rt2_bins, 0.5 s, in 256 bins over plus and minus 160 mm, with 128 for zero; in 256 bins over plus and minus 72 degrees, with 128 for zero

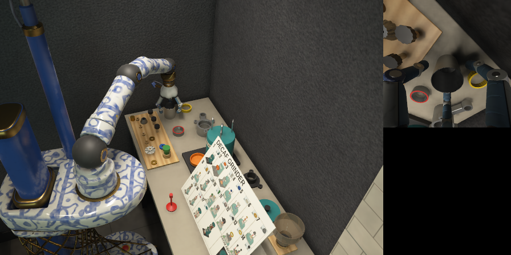R 328 568 856, 1 0 -100, 89 45 1, 81, tips 0 -49 147, 42 24 147, -42 24 147. Base. Camera 330 -799 1957, 6 74 -67, 100 -6 2

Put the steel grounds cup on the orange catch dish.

0 128 128 128 128 128 128 137 128 135 124 121 124 124 134 124 124 128 128 128
